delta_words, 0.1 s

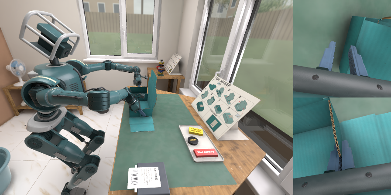R -3 525 788, 58 81 7, 11 0 -99, 2. L -44 487 1087, 18 82 -55, 10 -57 -82, 27. Base. Camera 1329, 1 44 90, 100 -3 0

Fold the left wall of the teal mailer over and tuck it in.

R left 1 down 4 away 2 tipnear 1 close 2 L left 1 down 1 near 14 tipaway 3 ccw 7 tipright 10 open 4 B500500500
